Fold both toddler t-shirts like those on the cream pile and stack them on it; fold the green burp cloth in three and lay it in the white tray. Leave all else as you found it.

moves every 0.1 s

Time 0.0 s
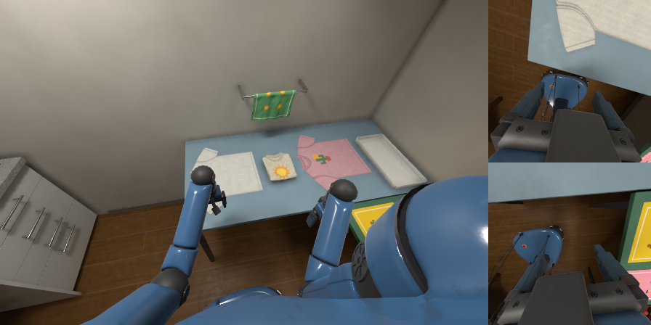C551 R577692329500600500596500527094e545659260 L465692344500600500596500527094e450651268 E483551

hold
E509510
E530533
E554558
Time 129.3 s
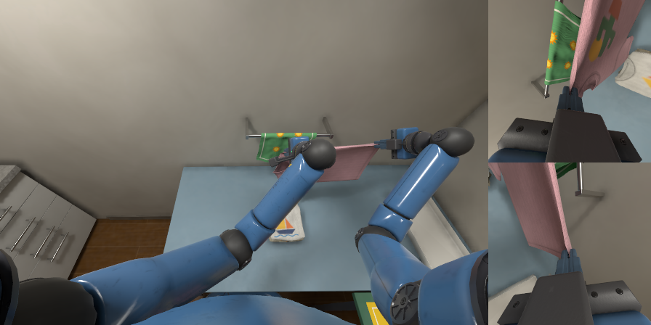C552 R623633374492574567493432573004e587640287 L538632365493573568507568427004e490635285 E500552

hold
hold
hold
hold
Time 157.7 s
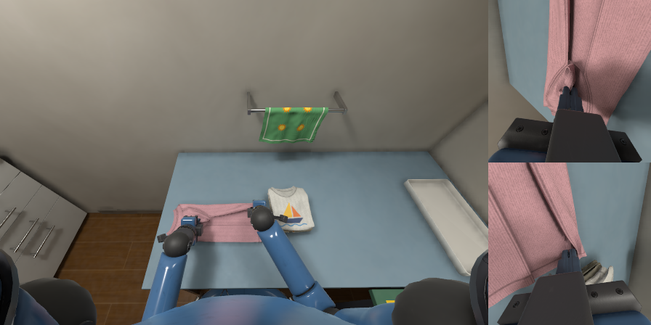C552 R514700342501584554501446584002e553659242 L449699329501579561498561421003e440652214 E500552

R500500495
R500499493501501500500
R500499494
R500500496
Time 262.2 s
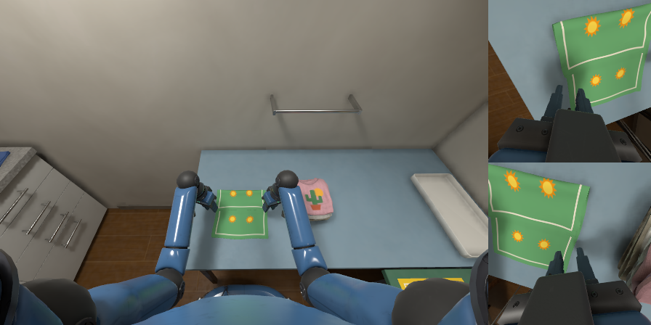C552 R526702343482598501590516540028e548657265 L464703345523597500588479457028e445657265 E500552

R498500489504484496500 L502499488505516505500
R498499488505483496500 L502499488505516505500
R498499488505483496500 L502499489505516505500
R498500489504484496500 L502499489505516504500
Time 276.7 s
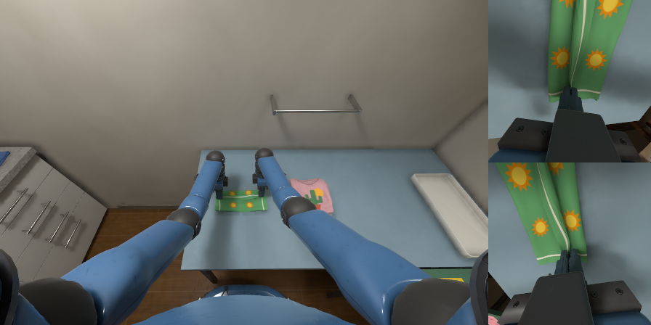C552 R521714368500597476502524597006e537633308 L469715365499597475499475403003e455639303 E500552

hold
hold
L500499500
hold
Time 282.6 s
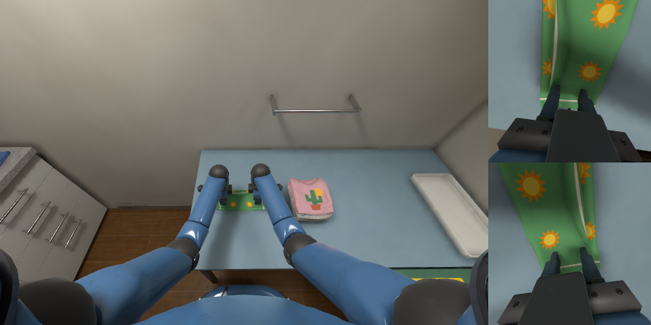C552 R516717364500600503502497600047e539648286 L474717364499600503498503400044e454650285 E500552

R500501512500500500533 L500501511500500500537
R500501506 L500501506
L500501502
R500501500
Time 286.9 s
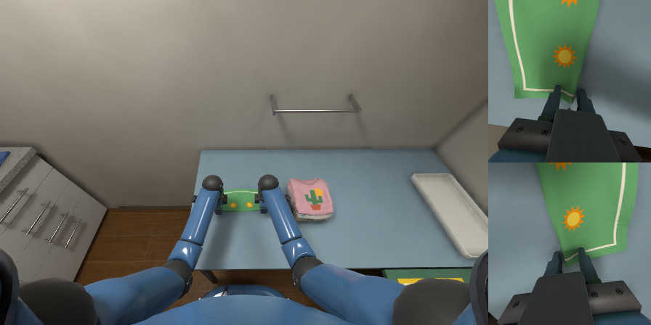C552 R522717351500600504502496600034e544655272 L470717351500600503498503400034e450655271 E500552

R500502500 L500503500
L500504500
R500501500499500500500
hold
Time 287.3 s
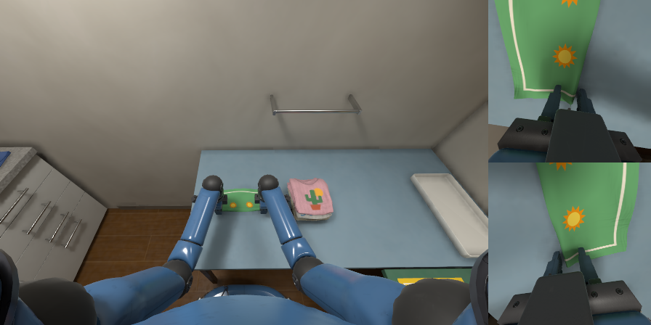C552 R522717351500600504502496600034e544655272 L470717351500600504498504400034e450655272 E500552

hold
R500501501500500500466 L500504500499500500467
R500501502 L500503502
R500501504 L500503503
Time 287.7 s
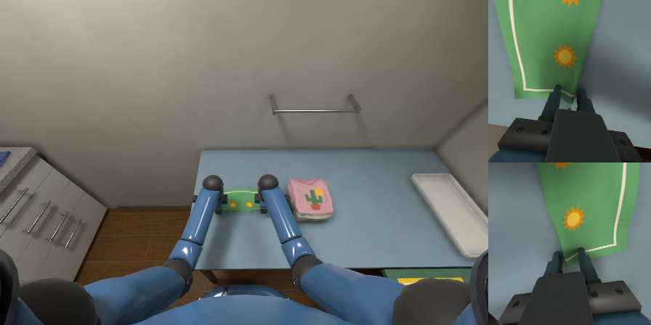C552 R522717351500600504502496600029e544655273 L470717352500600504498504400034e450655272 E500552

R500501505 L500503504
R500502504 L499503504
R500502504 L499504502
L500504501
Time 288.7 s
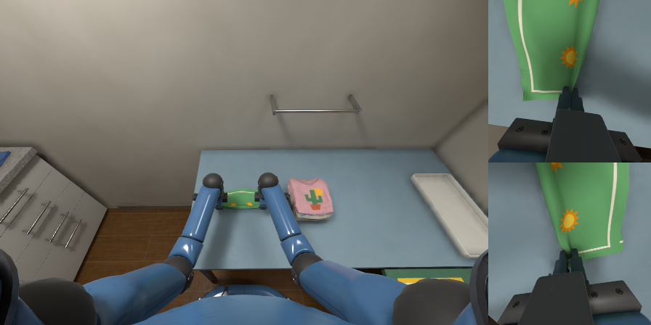C552 R522717353500600504502496600010e543654275 L470717353500600503498503400005e450655274 E500552

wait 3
R500500501500500500500 L500500501501500500500
R500496501502500500500 L500496502502500500500
R500490502504500500500 L500491503504500500500
R500484502505500500500 L500485503505500500500
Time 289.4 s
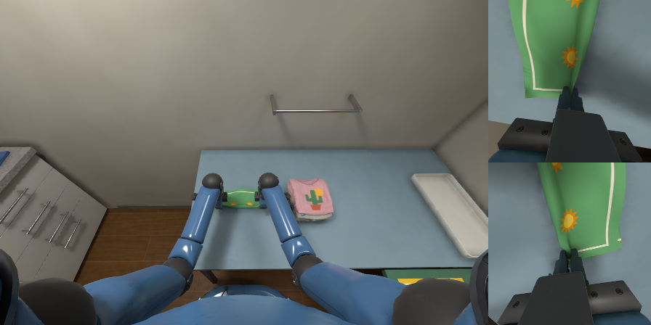C552 R522715353500600507502493600009e544654272 L470715353500600507498507400005e450655271 E500552

R500478502507501499500 L500479503507500500500
R500475504508501500500 L500475504508499501500
R500475505509500500500 L500475505509499501500
R500475507510500500500 L500475508511500500500
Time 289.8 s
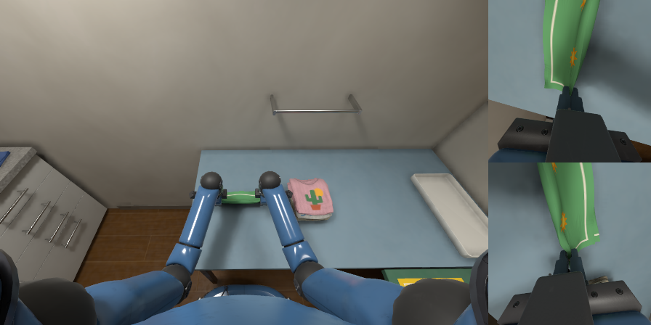C552 R522705355501598519502481598009e545656268 L470705356500598519499519402005e449656268 E500552

R500475508511500500500 L500475509511501500500
R500475508511500500500 L500475508511500500500
R500475507510500500500 L500474506511500500500
R500475504510500500500 L500474504510500500500
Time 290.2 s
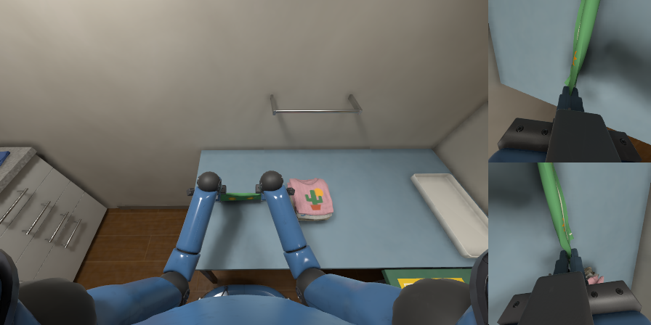C552 R522693358501594534502466594009e545657264 L470694359500594535498535406004e448657263 E500552

R500475502509500500500 L500475502509500500500
R500475501508500500500 L500475501508500500500
R500478500506500500500 L500478500506500500500
R500482500505500500500 L500482500505500500500
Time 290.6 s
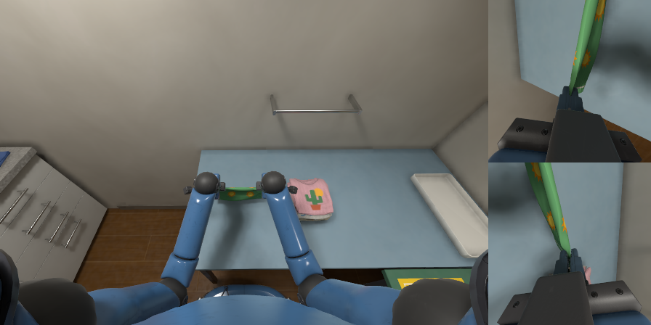C552 R522683359501589546502454589009e546657261 L470683359500589546498546411004e448658261 E500552

R500487500504500500500 L500487500504500500500
R500492499503500500500 L500491500503500500500
R500496500
R500499500 L500499499
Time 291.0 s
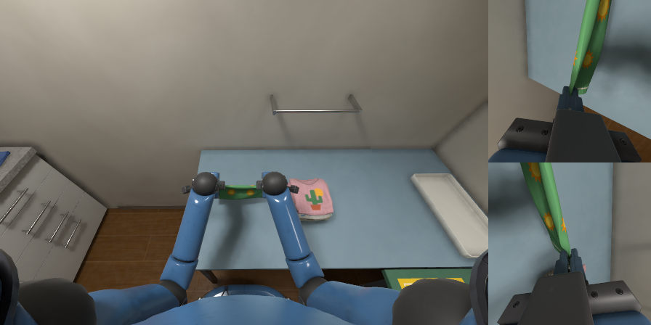C552 R522679359501587550502450587009e546658260 L470679359501587550498550413004e447658260 E500552

hold
hold
hold
hold
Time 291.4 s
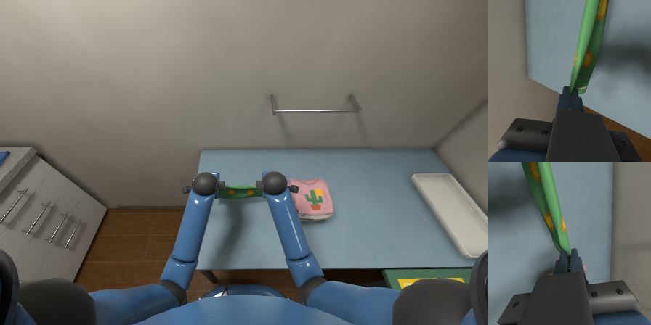C552 R522679359501587550502450587009e546658260 L470679359501587550498550413004e447658259 E500552

hold
hold
hold
hold
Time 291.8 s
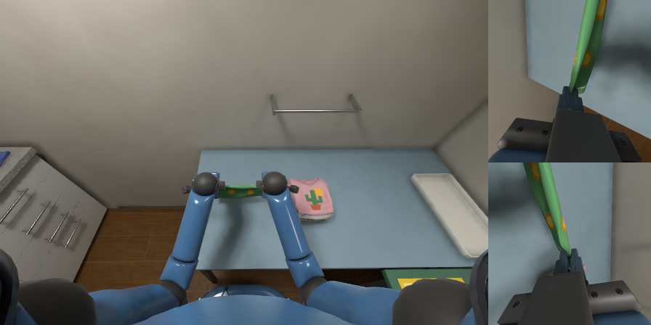C552 R522679359501587550502450587009e546658260 L470679359501587550498550413004e447658259 E500552

hold
hold
hold
hold
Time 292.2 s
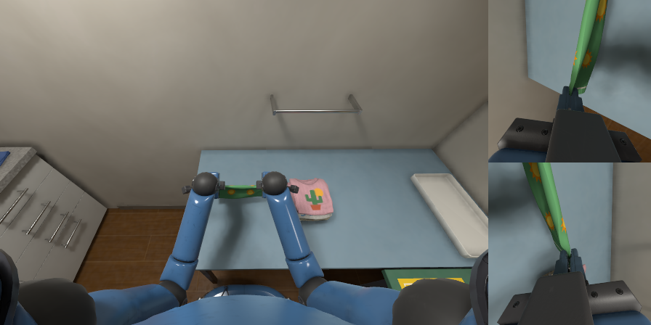C552 R522679359501587550502450587009e546658260 L470679359501587550498550413004e447658259 E500552

hold
hold
hold
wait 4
R500495501501500500500 L500495502501500500500
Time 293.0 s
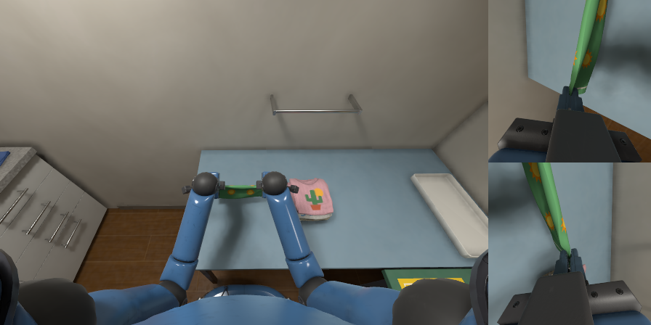C552 R522679359501587550502450587009e546658260 L470679359501587550498550413004e447658259 E500552

R500489503502500500500 L500490503502500500500
R500483505503500500500 L500483505504500500500
R500477507504500500500 L500476508505500500500
R500470510505500500500 L500470510506500500500
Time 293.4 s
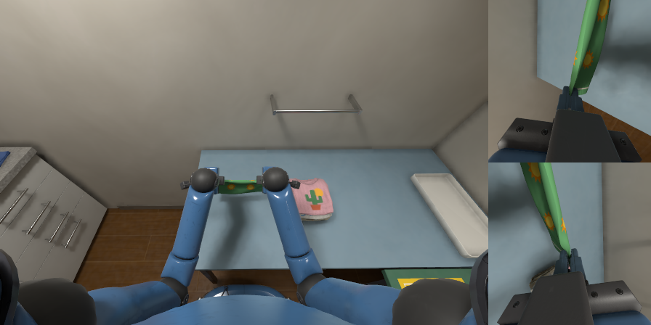C552 R522670362501584554502446584009e546657262 L470670362501584555499555416004e448658262 E500552

R500465512507500499500 L500466511506500500500
R500463512507500499500 L500464512507500500500
R500464511507500500500 L500463512507500500500
R500468510506500500500 L500468510506500500500
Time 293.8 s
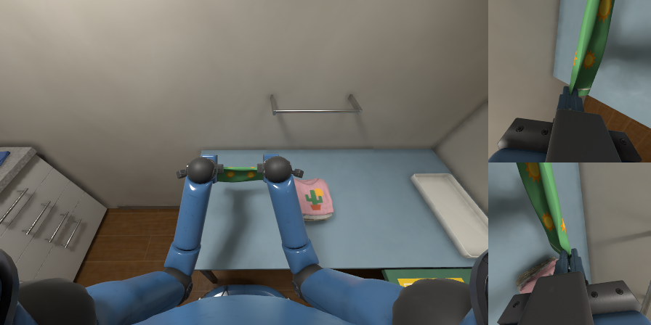C552 R522654367501578563501437578009e543656268 L470654367501578563499563422004e450656268 E500552

R501474508505500500500 L500474508505500500500
R500481506504500500500 L500481506504500500500
R500488504503500500500 L500488504503500500500
R500493501 L500493502
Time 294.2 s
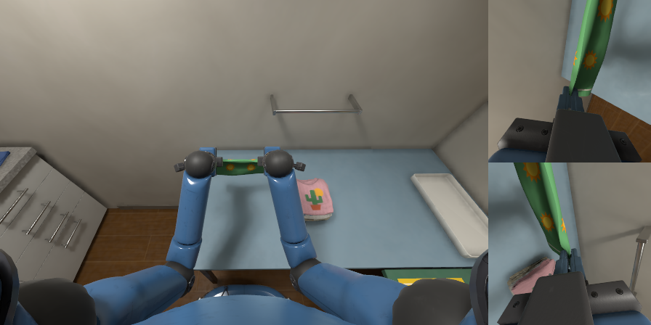C552 R522647369501574567501433574009e542654272 L470647370501574567499567426004e451655272 E500552

hold
R500500500
hold
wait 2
B500499497
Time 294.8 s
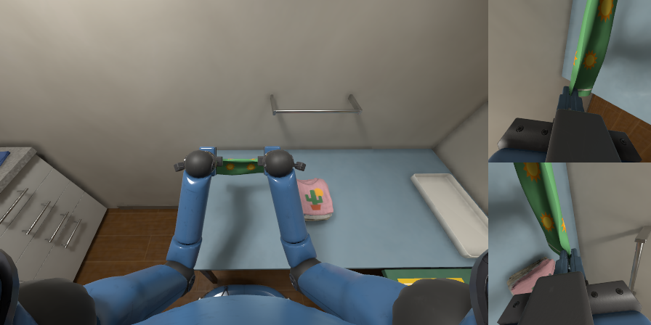C552 R522647369501574567501433574009e542654272 L470647370501574567499567426004e451655272 E500552

B502494489
B504488478
L503500500500500500500 B505481467
B506475456
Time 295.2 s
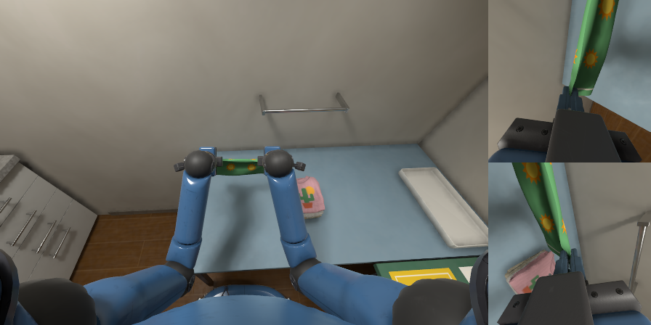C552 R523646369502574567501433574009e544654272 L471647370502574567499567426004e453655272 E500552

B507469447
B508466439
B509463433
B509460428
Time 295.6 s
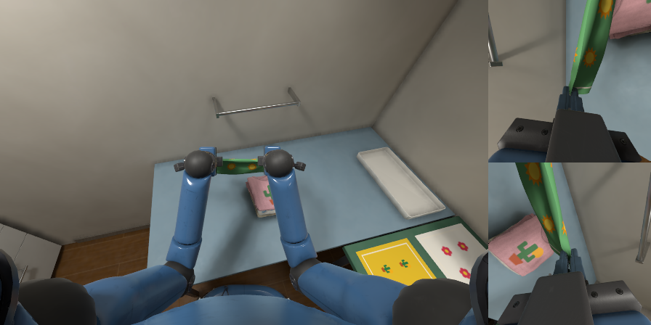C552 R523647369501574567501433574009e542654272 L470647369501574567499567426004e451655272 E500552

B509458424
B509458424
B509459425
B509460427
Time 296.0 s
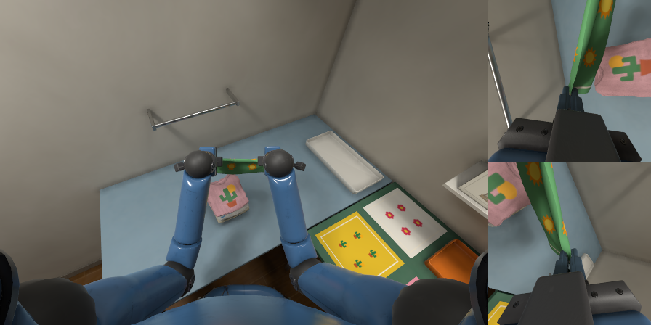C552 R522647369501574567501433574009e542654272 L470647369501574567499567426004e451655272 E500552

B509462431
B508466438
B507470446
B506475455
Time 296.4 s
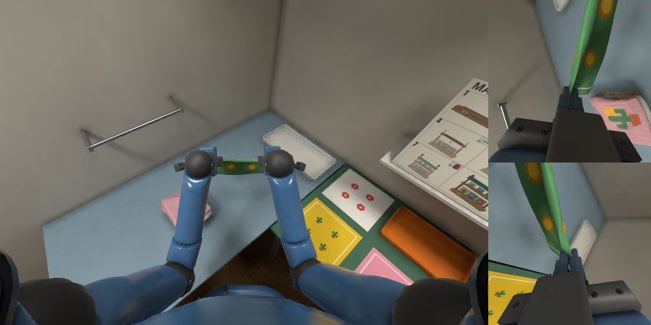C552 R522647369501574567501433574009e541654272 L470647369501574567499567426004e450655272 E500552

L498499499 B505481465
B504487476
B502493487
hold
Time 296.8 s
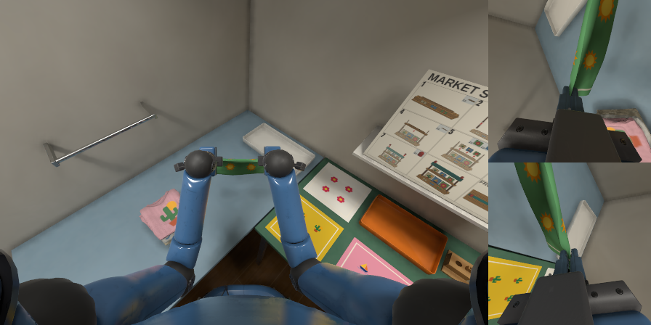C552 R522647369501574567501433574009e541654272 L470647370501574567499567426004e450655272 E500552

hold
hold
hold
hold
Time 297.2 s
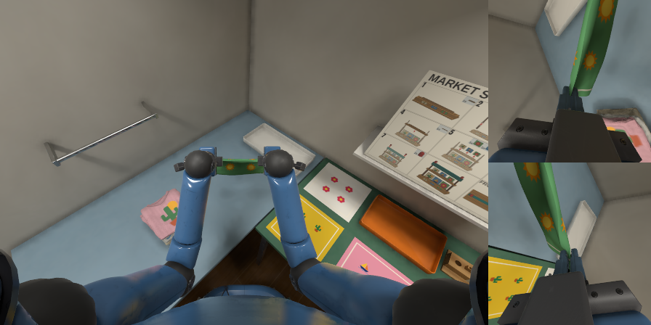C552 R523647369502574567501433574009e543654272 L470647370501574567499567426004e452655272 E500552

hold
hold
hold
hold
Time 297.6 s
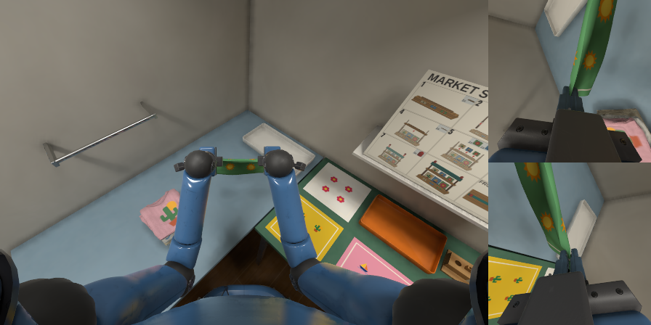C552 R522647369501574567501433574009e542654272 L470647370501574567499567426004e451655272 E500552

hold
hold
B501501498
B502501496
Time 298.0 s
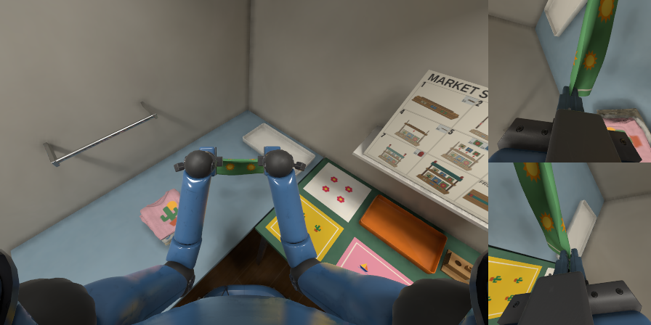C552 R522647369501574567501433574009e542654272 L470647370501574567499567426004e451655272 E500552

B504500494
B505499493
B505499492
B506500491
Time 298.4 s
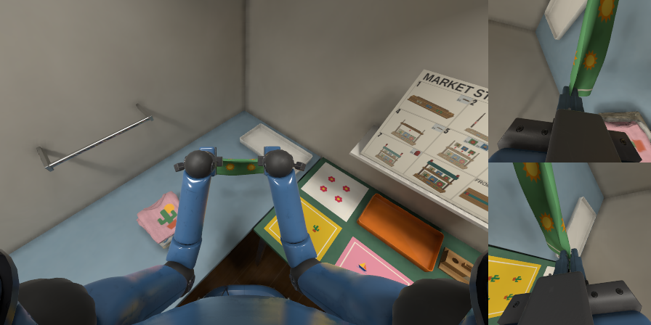C552 R523647369501574567501433574009e542654272 L470647370501574567499567426004e451655272 E500552

B507500489
B507500488
B508500487
B509500486
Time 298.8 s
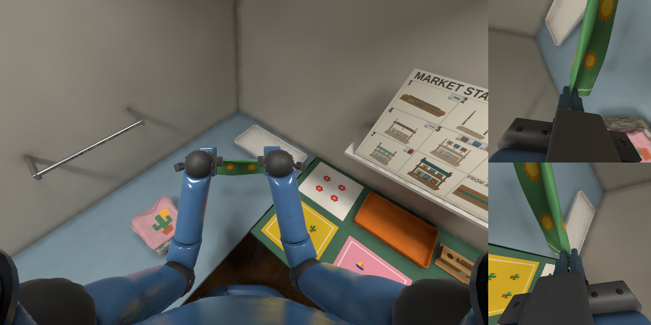C552 R523647369501574567501433574009e542654272 L470647370501574567499567426004e451655272 E500552

B510499485
B510499485
B510499484
B510500484
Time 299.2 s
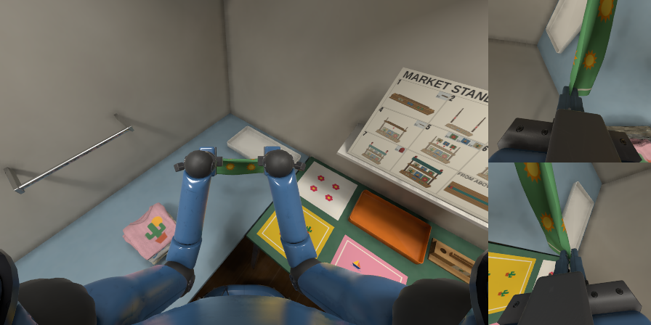C552 R522647369501574567501433574009e542654272 L470647370501574567499567426004e451655272 E500552

B510500483
B510499483
B510499483
B510500484
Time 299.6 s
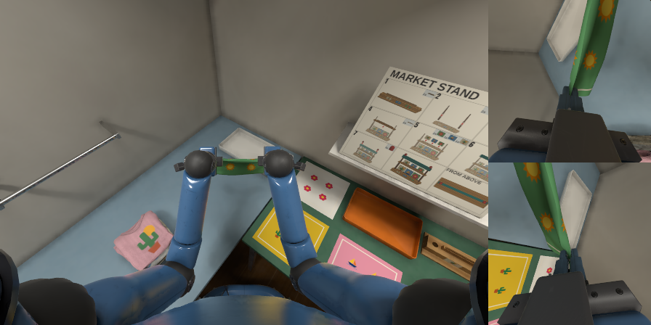C552 R523647369501574567501433574009e543654272 L470647370501574567499567426004e452655273 E500552

B510500484
B510499485
B510499485
B509500486
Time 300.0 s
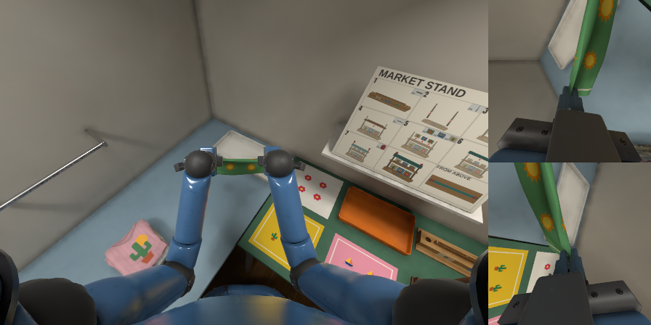C552 R523647369501574567501433574009e542654272 L470647370501574567499567426004e451655272 E500552

B508500487
B507499488
B507499489
B506500491
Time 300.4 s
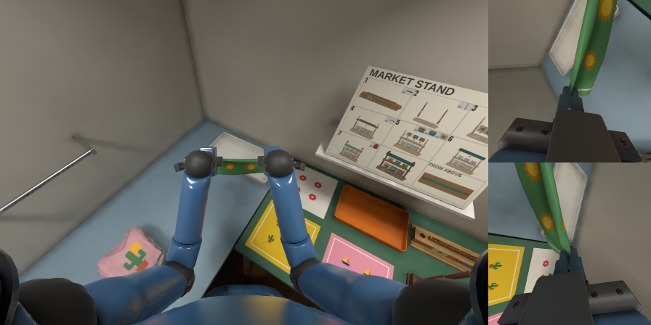C552 R523647369501574567501433574009e542654272 L470647370501574567499567426004e451655272 E500552

B505500492
B504500493
B503500495
B502500497
